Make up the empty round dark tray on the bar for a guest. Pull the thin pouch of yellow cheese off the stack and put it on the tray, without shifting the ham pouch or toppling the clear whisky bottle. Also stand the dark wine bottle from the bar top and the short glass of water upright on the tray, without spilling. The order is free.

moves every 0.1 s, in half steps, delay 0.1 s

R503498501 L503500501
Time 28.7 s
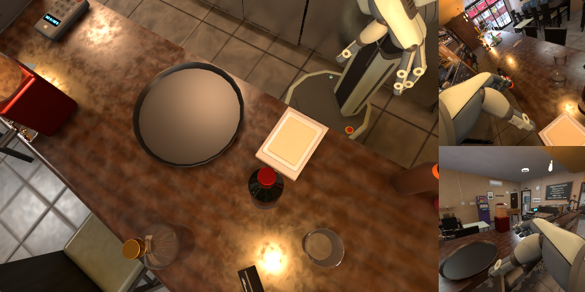C571 R512612424470552420406471516080t513490603i518589604m503590605r489590602e554593522 L549599304480594474423501564081t513510603i518411604m503411605r489410602e580574387

Lt500501500i500498500
Lt500507497i500492496m500495498r500498499
Lt500514493i500486492m500490494r500492496
Lt499517489i500481487m500483488r500488493
Lt500514488i500485489m500487490r500483488
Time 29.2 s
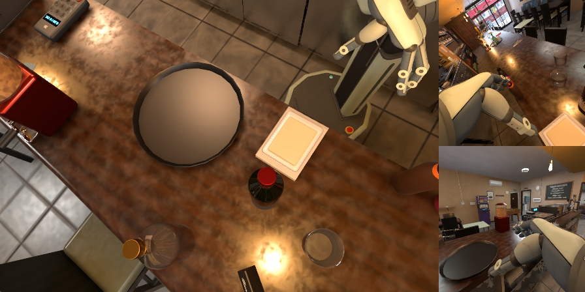C571 R512612424470552420406471516080t513490603i518589604m503590605r489590602e554593522 L549599305480594474423501564081t513523597i518399599m503401599r489403599e580574387

Lt500508492i500491491m500491493
Lm500494495r500492493
Lt500501498m500496497r500496497
Lt500501499r500498498
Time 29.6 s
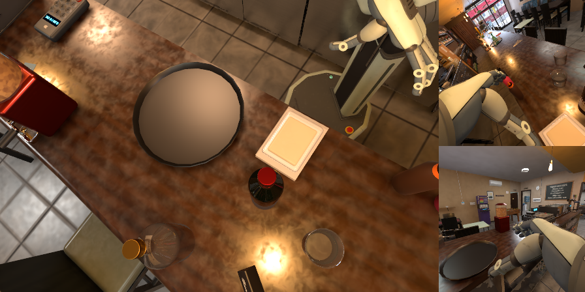C571 R512612424470552420406471516080t513490603i518589604m503590605r489590602e554593522 L549599304480594474423501564081t513530589i518390590m503390591r489390589e580574387

L498510497502498499500
L489526495507496496500
R503500498 L478548493510494493500
L467570490514492493500
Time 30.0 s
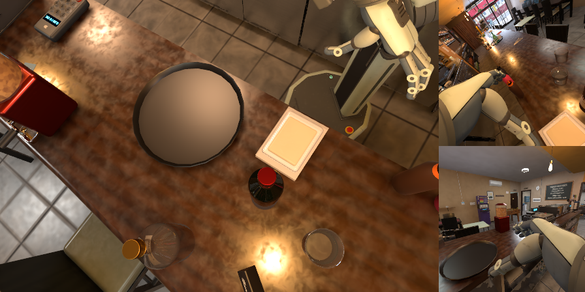C571 R512612424470552420406471516080t513490603i518589604m503590605r489590602e554593522 L547605304483596478421501562081t512531589i518390590m503390591r489389587e575576385

L465584490514490493500
L466590491513490491500
L472590497510492493500t500500501i500501501m500501501r500501501
L476590499507496496500t501500500i500500501m500500501
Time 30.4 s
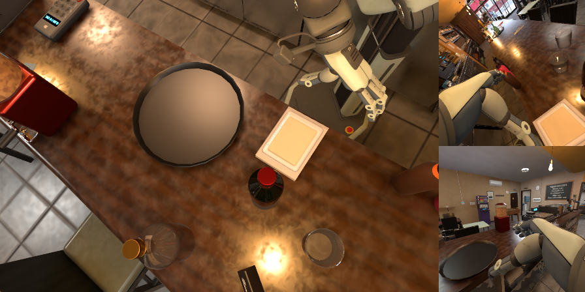C571 R512612424470552420406471516080t513490603i518589604m503590605r489590602e554593522 L538625302490599486417500556081t512531589i518390590m503390591r489389588e567580376

L481590503503498498500t500497503i500503503m500503503r500504503
L483590507t500496504i500505504m500505504r500505504
L484594508498500501500t500496504i500506505m500506504r500505504
L486596512495502503500t500497502i500504503m500504503r500504503
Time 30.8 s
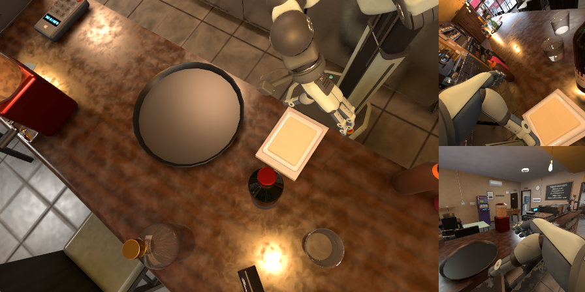C571 R512612424470552420406471516080t513490603i518589604m503590605r489590602e555593522 L534646304491599487417500555081t513528593i518395594m503394595r489394592e566581368

L490590514493504504500t500498502
L494584516492506505500t500498501
L497570514493506507500t500500499i500502501m500501500
L500550512494504506500t500493503i500506503m500504501
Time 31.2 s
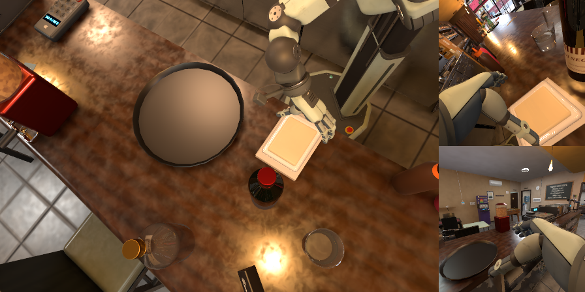C571 R512612424470552420406471516080t513490603i518589604m503590605r489590602e554593522 L531664306487598482419500559081t513526594i518397596m503396596r489396593e566582360

L503528508495502503500t500499501i500501500m500499500
L502510503t500496503i500503501m500501501
Lt500490505i500505502m500503501
Lt500502499i500497499m500499500
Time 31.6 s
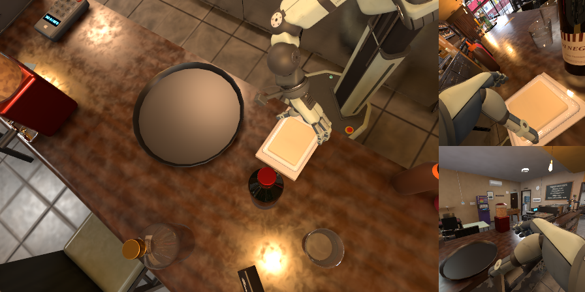C571 R512612424470552420406471516080t513490603i518589604m503590605r489590602e554593522 L531668307485597480419500559081t513520598i518402598m503398597r489396593e565583359

hold
hold
hold
L504496499
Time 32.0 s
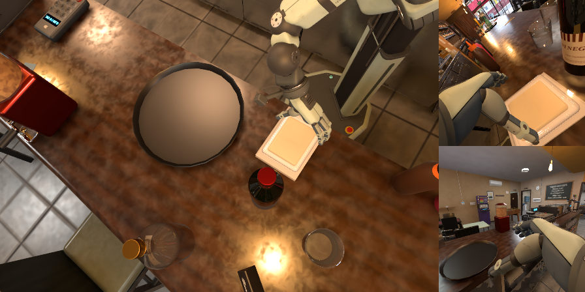C571 R512612424470552420406471516080t513490603i518589604m503590605r489590602e554593522 L531668307485597480419500559081t513524596i518397596m503396597r489396593e565583359

hold
L506498501
hold
L503500501
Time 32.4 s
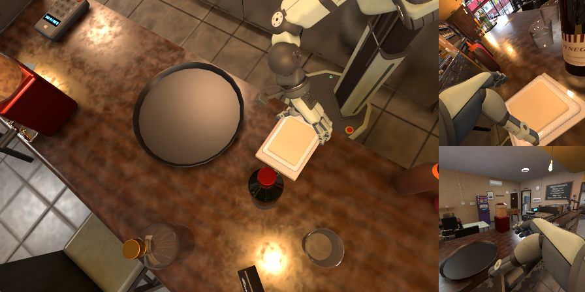C571 R512612424470552420406471516080t513490603i518589604m503590605r489590602e554593522 L532668307485597480419500559081t513524595i518397596m503396597r489396593e566583359

L502504499
L496516498
L492530496m500501500r500500501
L490540492
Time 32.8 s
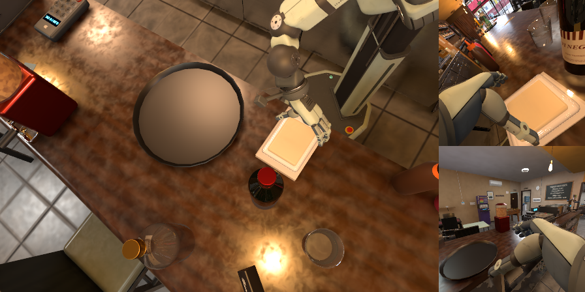C571 R512612424470552420406471516080t513490603i518589604m503590605r489590602e554593522 L531671307485597480419500559081t513524595i518397596m503396597r489396593e563585358

L490540492500502500500t500498501i500502501m500502501r500501501
L493536493t500496502i500504502r500502501
L497532495t500499501i500503502r500503502
L499528496t500497502i500502501m500501500
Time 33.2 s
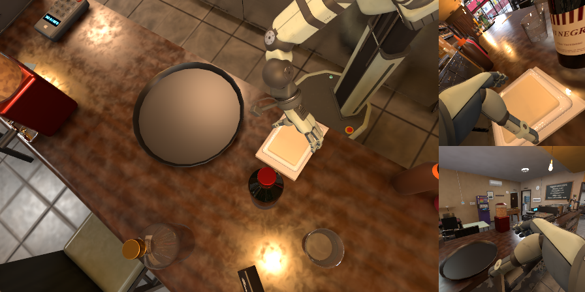C571 R512612424470552420406471516080t513490603i518589604m503590605r489590602e554593522 L528680305485597480420500560081t513522597i518400597m503398598r489398595e559590355

L499524496t500487505i500507503m500504501
Lt500499500i500499500m500499500
L500502500t500494502i500504502m500502501
Lt500506498i500497499m500500501
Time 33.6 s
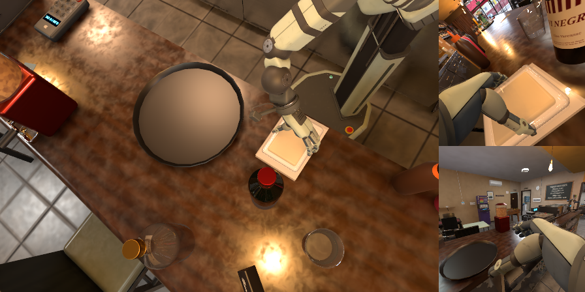C571 R512612424470552420406471516080t513490603i518589604m503590605r489590602e555593522 L528683304485597480420500560081t513516599i518402599m503399598r489399596e557592354

Lt500501500i500502501m500504503r500504502
Lt500500501i500503502m500504503r500506503
Lm500504503r500505503
Li500504503m500505503r500504503
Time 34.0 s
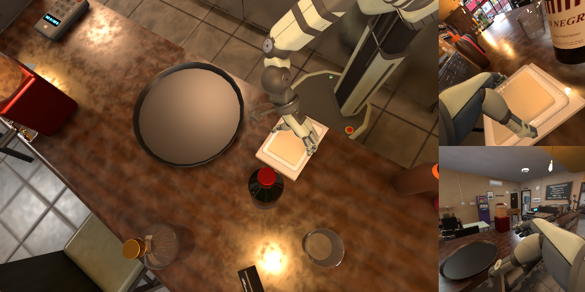C571 R512612424470552420406471516080t513490603i518589604m503590605r489590602e555593522 L528683304485597480420500560081t513517600i517405601m503404602r490404599e557592354

Lt500498501i500504503m500505503r500504503
Lt500498501i500505503m500505503r500505503
Lt500497502i500507503m500505502r500506502
Lt500496502i500502501m500506501r500506501
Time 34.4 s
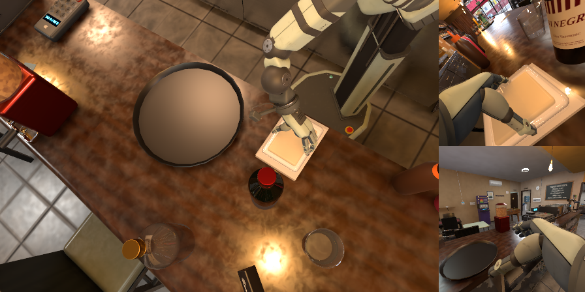C571 R512612424470552420406471516080t513490603i518589604m503590605r489590602e554593522 L528683304485597480420500560081t512514601i517410604m503409605r490410602e557592354

Lt500495502m500506500r500505500
Lt500499500m500505500r500505500
L503500501t500495501i500503501m500501500r500501500
Lt500477504i500513503m500506501r500503501
Lt501459503i499522504m500511501r500506501
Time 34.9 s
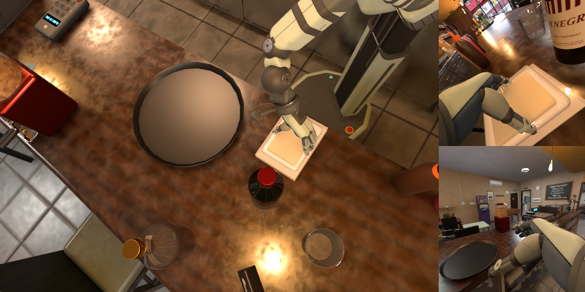C571 R512612424470552420406471516080t513490603i518589604m503590605r489590602e554593522 L528683304485597480420500560081t513513602i518412604m503413605r490413602e557592354

Lt501452500i499526504m500515501r500508501
hold
Lt501451498i500530501m500520499r501508501
L503494501i500530501r501508501
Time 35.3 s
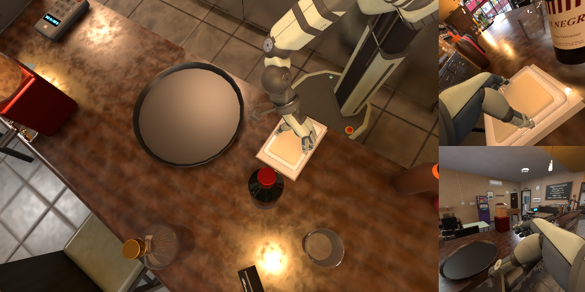C571 R512612424470552420406471516080t513490603i518589604m503590605r489590602e554593522 L528683304485597480420500560077t513505605i517415606m503416606r489416602e557591354

L502482503r500508501
L505468504
L509456506
L510454508
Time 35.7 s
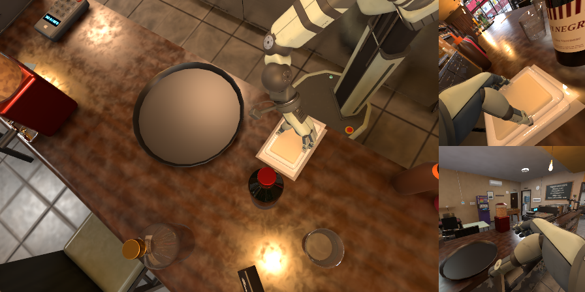C571 R512612424470552420406471516080t513490603i518589604m503590605r489590602e554593522 L528679305485597480420500560071t513502605i518420606m503419605r489419603e560588356

L509462506
L507476503
L503488501
R500500500 Li499524500r501506500
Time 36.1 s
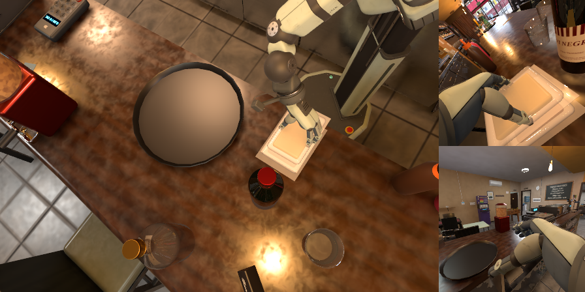C571 R512612424470552420406471516080t513490603i518589604m503590605r489590602e554593522 L530672306485597480420500560070t513502605i518420606m503419605r489419603e563586358

hold
hold
hold
hold
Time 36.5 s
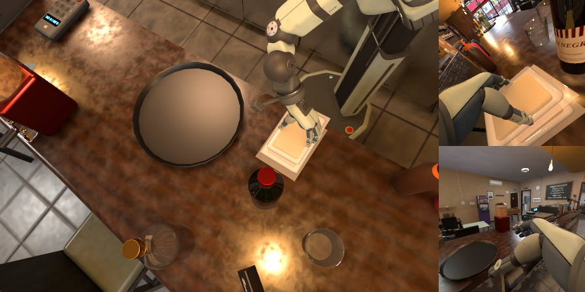C571 R512612424470552420406471516080t513490603i518589604m503590605r489590602e554593522 L529672305485597480420500560070t513502605i517420606m503420605r490420603e563586358

L505498504
Lt500457496i500524500m501515499r500507500
hold
hold
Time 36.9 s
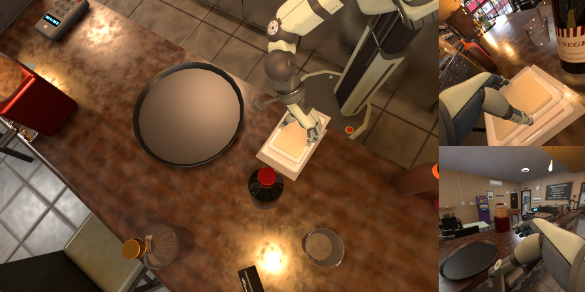C571 R512612424470552420406471516080t513490603i518589604m503590605r489590602e554593522 L530672306485597480420500560070t513502605i517420606m503420605r489420603e563585358

L484492508500506500500
L463486517500514500500
L441480527500522500500
L423476536500528500500
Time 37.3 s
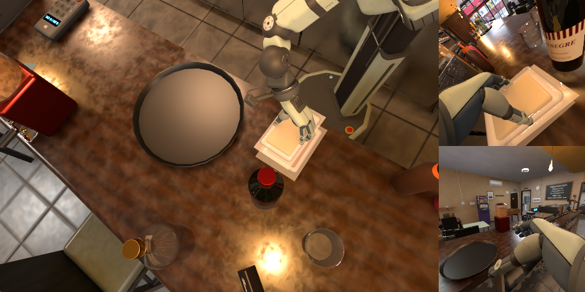C571 R512612424470552420406471516080t513490603i518589604m503590605r489590602e554593522 L522670309484597482426500567070t513502605i517420606m503420605r489420603e560586362

L412478541500532500500
L409480543501534502500
L409486543501534502500t499458497r501508500
L410490545500534500500
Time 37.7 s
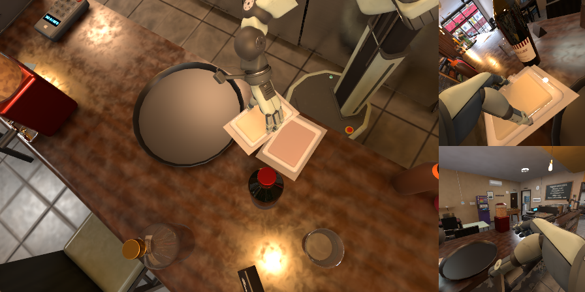C571 R512612424470552420406471516080t513490603i518589604m503590605r489590602e554593522 L501666318480597487445500584070t512502605i517420606m503420605r489420603e554590370

L411496547500536500500
L409500548501536502500
L410506549499536503500
L413510550498536501500
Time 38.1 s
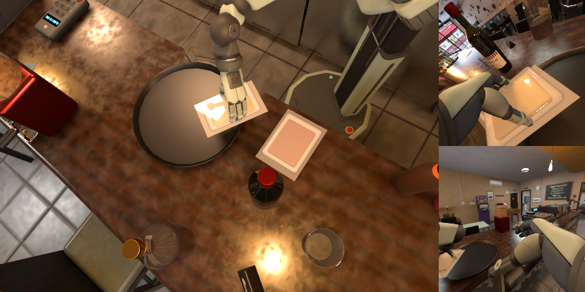C571 R512612424470552420406471516080t513490603i518589604m503590605r489590602e555593522 L480667329477597493470500595070t511503605i517420606m504420605r490420603e547598377

L414514552500536500500
L415520553501536502500
L419526551501534502500
L423530551501532502500t501458497i500522500
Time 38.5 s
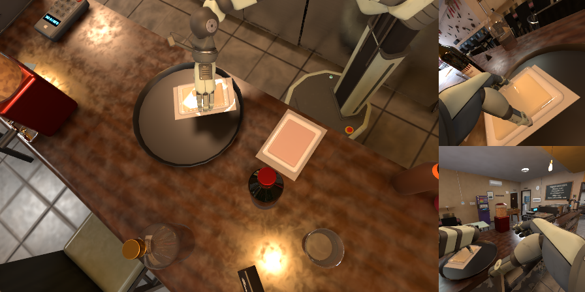C571 R512612424470552420406471516080t513490603i518589604m503590605r489590602e555593522 L460671340476597499496500600070t511503605i517420606m504420605r490420603e540611381

L439534542501528502500
L457538529499520503500
L480540513499510503500
L498542504
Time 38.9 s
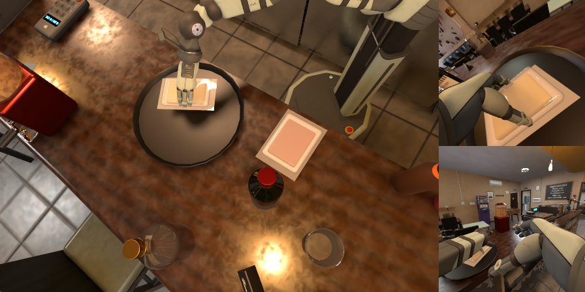C571 R512612424470552420406471516080t513490603i518589604m503590605r489590602e555593522 L449680348476597503512500599070t511503605i518421606m504420605r490420602e536623383

L503534498t502458497r500508501
L505524497500500500500
L505510497
L506502498
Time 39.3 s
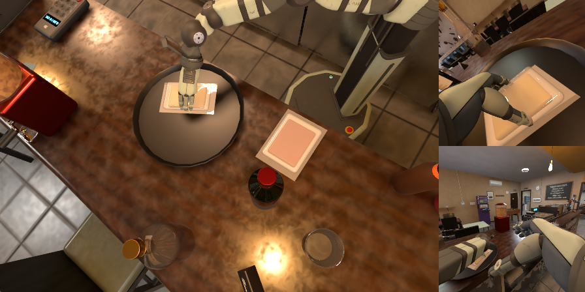C571 R512612424470552420406471516080t513490603i518589604m503590605r489590602e555593522 L449686348476597503512500599070t512503605i518421606m504420606r490420603e535627382

hold
Lt502459498i499522500m500514500r500507500
L504502499t501469500i499517501m500511500r500505500
Lt500490502i500506501m500504500r500502500
Lt499500500i501500500m500499500r500499500
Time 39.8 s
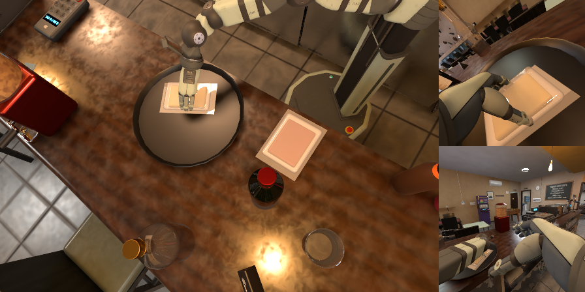C571 R512612424470552420406471516080t513490603i518589604m503590605r489590602e555593522 L449686348476597503512500599072t513504605i517420606m503420606r490420603e535627382

Lt499500500i500499500
L504502499t500499500i500499500m500499500r500499500
Lm500499500r500499500
Lt500499500i500498500m500497500r500497500
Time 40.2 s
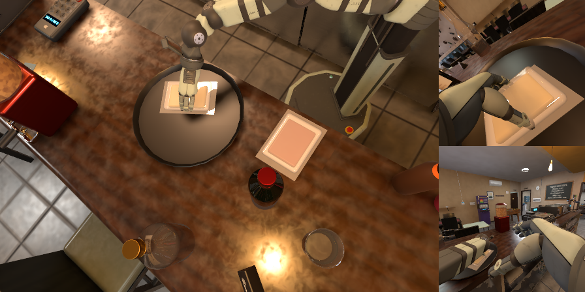C571 R512612424470552420406471516080t513490603i518589604m503590605r489590602e555593522 L449686348476597503512500599077t513507604i518417606m504418606r489418603e535627382

Lt500504498i500493498m500490499r500491499
Lt500510495i500488495m500484496r500488497
Lt499514492i500486493m500482493r500487495
Lt500510495i500490495
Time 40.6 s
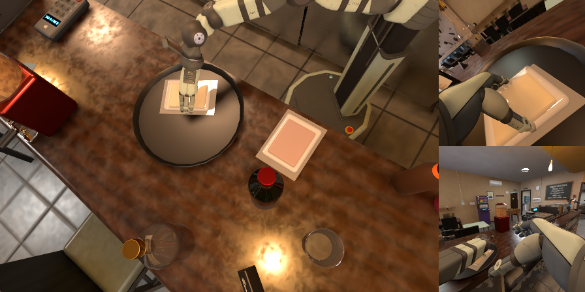C571 R512612424470552420406471516080t513490603i518589604m503590605r489590602e555593522 L449687348476597503512500599081t513516600i517408603m503403602r489406600e535627382

Lt500503498i500494496m500498498r500495497
hold
Lm500503501
Lt500500501
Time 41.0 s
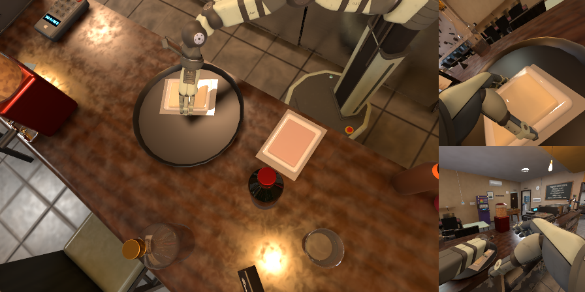C571 R512612424470552420406471516080t513490603i518589604m503590605r489590602e555593522 L449686348476597503512500599081t513519598i517405602m503401600r489401597e535627382

Li500497497
Li500497497
Li500497497
Li501497498
L505498497i501497497
L507498496i500497497
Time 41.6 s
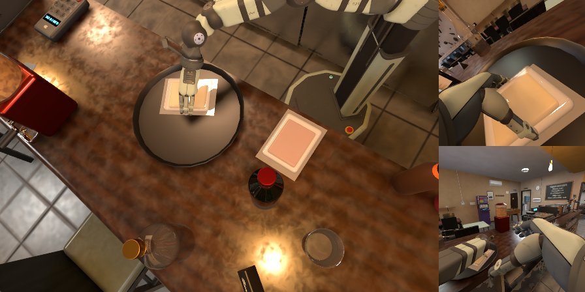C571 R512612424470552420406471516080t513490603i518589604m503590605r489590602e555593522 L449687348476597503512500599081t513520599i517405602m503401600r489401597e535627382

Li500497497
Li500497497
Li500497497
Li500497497
L506488498t500499499i500497497
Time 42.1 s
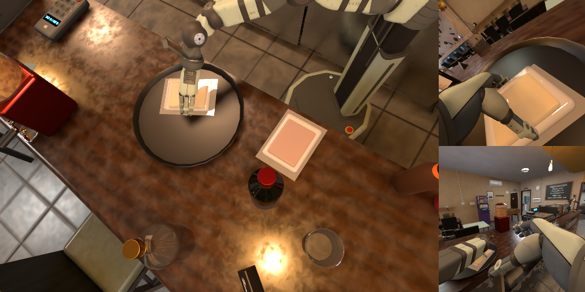C571 R512612424470552420406471516080t513490603i518589604m503590605r489590602e555593522 L450686347476597503512500599081t513520599i517405602m503401600r489401597e535626382

L512470497i500497497
L518448495i501497497
L523430495i501497497
L534428487498496501500t501501500i500497497
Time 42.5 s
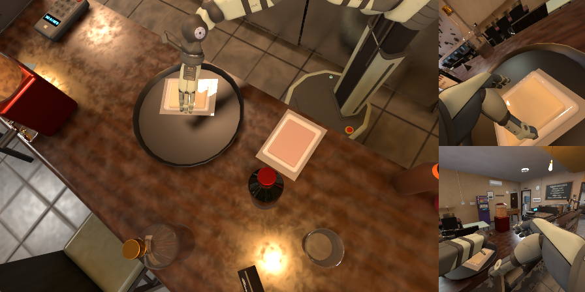C571 R512612424470552420406471516080t513490603i518589604m503590605r489590602e555593522 L452676347476597503512500599081t513519598i518405602m503401600r489401597e538617382

L550436470495486503500t500500501i500497497
L561450455493480507500i500497497
L568460443492476510500i500497497
L574468437490474511500i500497497e533448492
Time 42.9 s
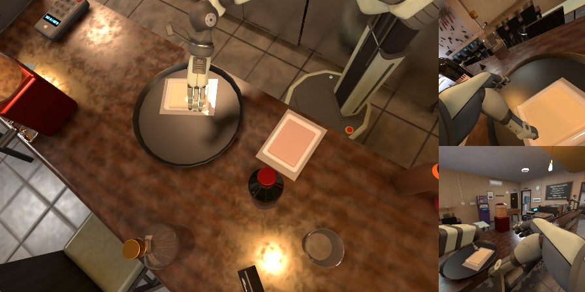C571 R512612424470552420406471516080t513490603i518589604m503590605r489590602e555593522 L464665338471595494498505600081t513519599i517405602m503401600r489401597e545602381

L575470436489474512500i500497498
L575472436490476514500i500497498
L574472434491476515500i501497497
L573474436491476515500t500501499i501493495r500499499
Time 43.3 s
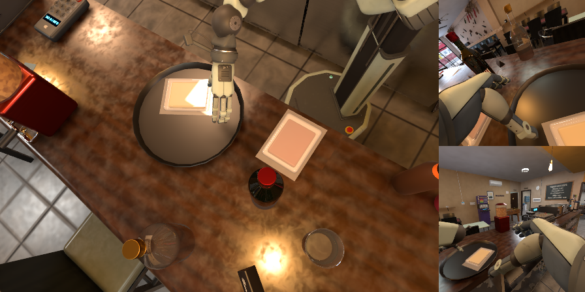C571 R512612424470552420406471516080t513490603i518589604m503590605r489590602e555593522 L480658323463591481479511597081t513519599i517405602m503401600r489401597e553591378

L574476434492476517500
L574478434492478520500i500497497m500499499
L574478434492478520500t500502499i500497497m500498499r500498499
L575480432493478522500t500502499i500497497m500498499
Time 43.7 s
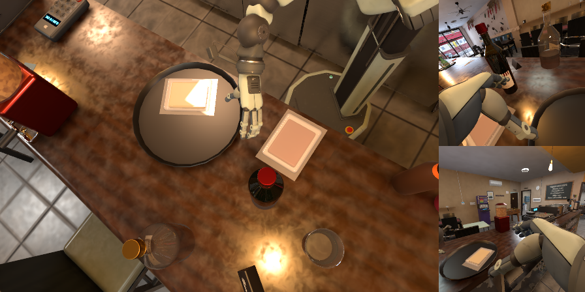C571 R512612424470552420406471516080t513490603i518589604m503590605r489590602e554593522 L495653309455583469461513591081t513520598i518403601m503400600r489400596e561584372

L573482433494480523500i500496497m500499499
L575482432494480523500i500496496
L574482434494480523500i500497497
L573484436495480525500i500499498
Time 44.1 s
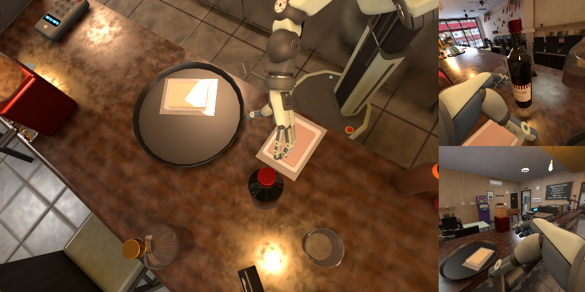C571 R512612424470552420406471516080t513490603i518589604m503590605r489590602e554593522 L511649294446573458446508584081t513522597i518400598m503399599r489399596e570579364

L569486438495480525500
L557490448497484521500
L541492461498490516500
L526494478499494510500
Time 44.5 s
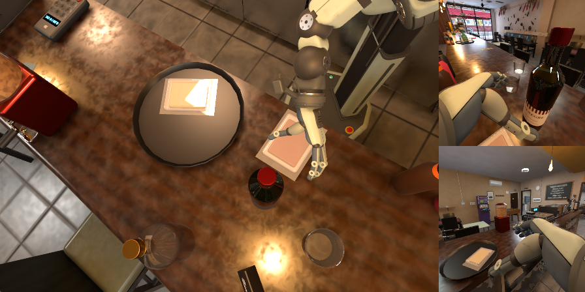C571 R512612424470552420406471516080t513490603i518589604m503590605r489590602e554593522 L523647282441563449436501576081t513522597i518400598m503399599r489399596e577577356

L512496492
hold
hold
hold
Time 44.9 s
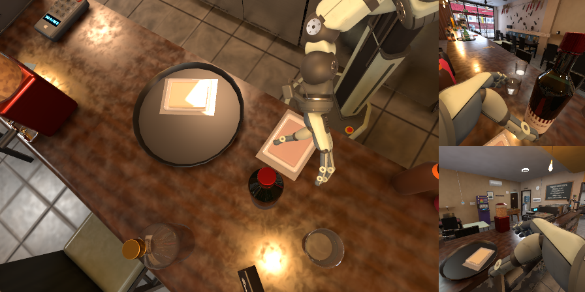C571 R512612424470552420406471516080t513490603i518589604m503590605r489590602e554593522 L524646281440562449435500576081t513522597i518400598m503399599r489399596e578577355

hold
hold
L502498503
L501498504
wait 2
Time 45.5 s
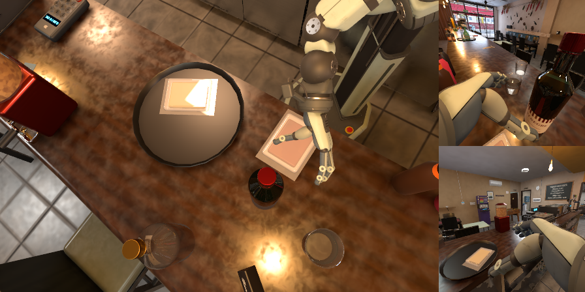C571 R512612424470552420406471516080t513490603i518589604m503590605r489590602e554593522 L524646281440562449435500576081t513522597i518400598m503399599r489399596e578577356

hold
L491504489
L476510478
L466514470
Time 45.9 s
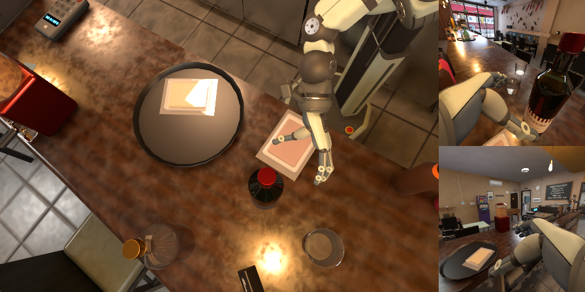C571 R512612424470552420406471516080t513490603i518589604m503590605r489590602e554593522 L522647280440562449435500576081t513522597i518400598m503399599r489399596e575579354

L462514468t500499501i500501501m500501501r500501501
L467512471t500496502i500503501m500501500
L473510477t500499501i500502501m500501501r500502501
L478506481t500496501i500503501r500503501
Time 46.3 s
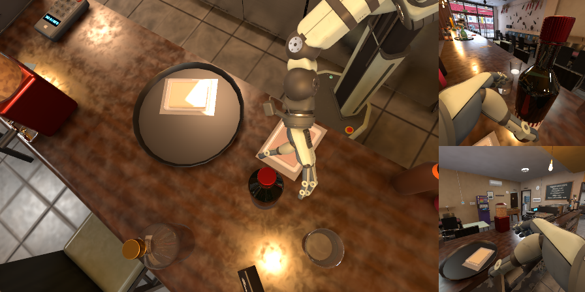C571 R512612424470552420406471516080t513490603i518589604m503590605r489590602e554593522 L514650273440562449435500576081t513520598i518402598m503400599r489400596e568584350

L481506482t500489504i500507503m500504501r500504502
L481506482t500499500i500501501m500502501
L483506485t500497502i500500501m500502501
L490502492t500485504i500507502m500505502
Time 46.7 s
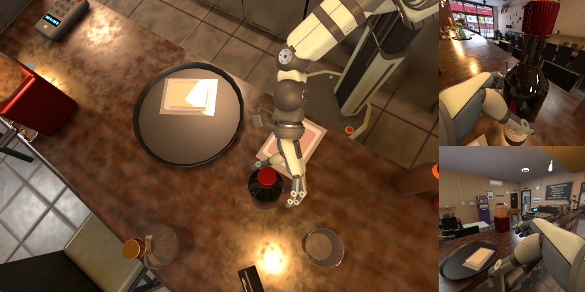C571 R512612424470552420406471516080t513490603i518589604m503590605r489590602e554593522 L509652268440562449434500576081t513514600i517405600m503403600r489403598e564588348

Lt500502499i500500501m500501501
Lt500495501i500505502m500502501
Lt500503499i500501500m500499500r500505503
Lt500498501i500504501m500502501r500506504
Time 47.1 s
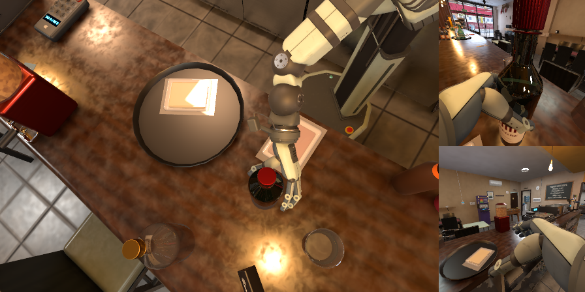C571 R512612424470552420406471516080t513490603i518589604m503590605r489590602e555593522 L508652268440562449435500576081t513510602i517408602m504405602r489404599e564588348

Lt500498501i500502501m500502501r500506503
Lt500504499i500498500m500501501r500501500
Lt500501501i500499501m500503503r500502500
Li500501502r500505500
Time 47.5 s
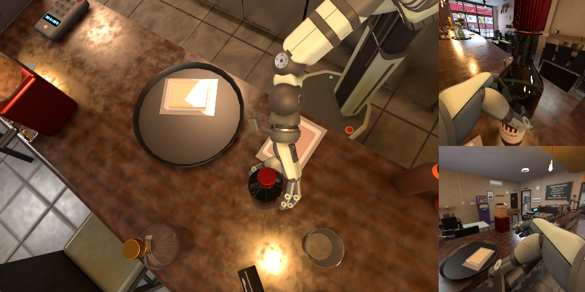C571 R512612424470552420406471516080t513490603i518589604m503590605r489590602e554593522 L508652267440562449435500576081t513510602i517409603m504406603r489410602e564588348

Li500504502m500504502r500507501
Lt500501500i500505502m500506501r500506500
Lm500506500r500506500
Li500504501m500505500r500505500
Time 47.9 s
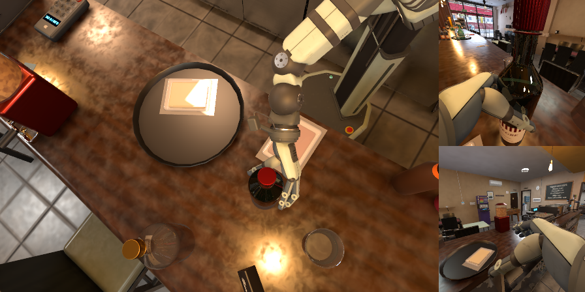C571 R512612424470552420406471516080t513490603i518589604m503590605r489590602e554593522 L508652268440562449435500576081t512512603i517413605m504412605r489417602e564588348

Li500504500m500505500r500506500
Li500504500m500505500r500506500
Li500504500m500505500r500506500
Li500505500m500505500r500506500
